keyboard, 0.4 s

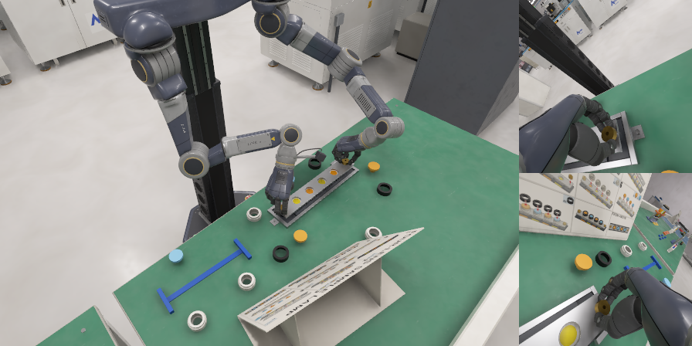R 54 858 673, 1 100 0, -32 0 -95, 18, tips 15 30 124, 23 62 125, 5 63 125, -10 43 56, -22 42 51. L 288 858 883, 0 100 0, 83 0 -56, 18, tips 15 -30 124, 24 -63 125, 6 -63 125, -10 -43 56, -22 -42 51. Base. Camera 906, -2 72 69, 100 3 0

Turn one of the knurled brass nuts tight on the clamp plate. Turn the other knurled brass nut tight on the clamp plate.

R> w1 z7 thumb -2 -25 7 index 1 13 3 middle 0 14 4 L> z6 thumb -1 22 6 index 2 -13 3 middle 0 -10 3
